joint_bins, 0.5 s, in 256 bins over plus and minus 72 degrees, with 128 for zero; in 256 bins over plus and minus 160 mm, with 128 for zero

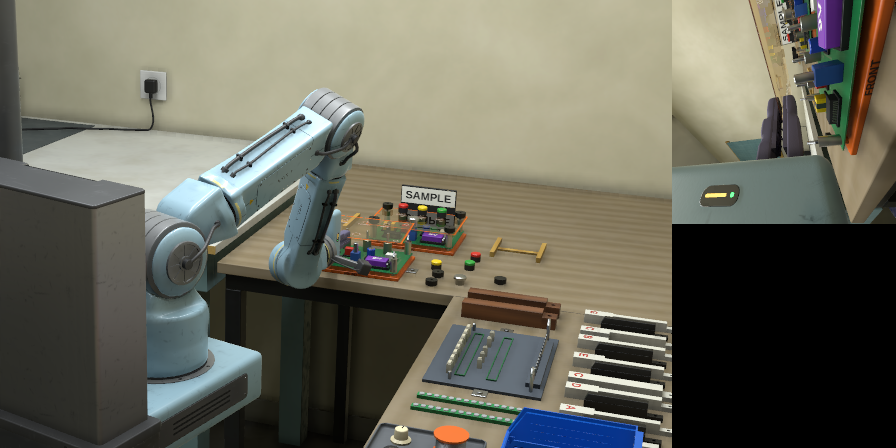R joints 11 64 23 111 27 -99 -79, 706 58 76, 100 4 0, 0 0 -100, 3. Torso joints 579. Base. Camera -1161 -1027 775, 82 49 -30, 52 -85 4

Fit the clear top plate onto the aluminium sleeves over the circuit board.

127 130 130 127 135 124 128 0 128 128 128 128
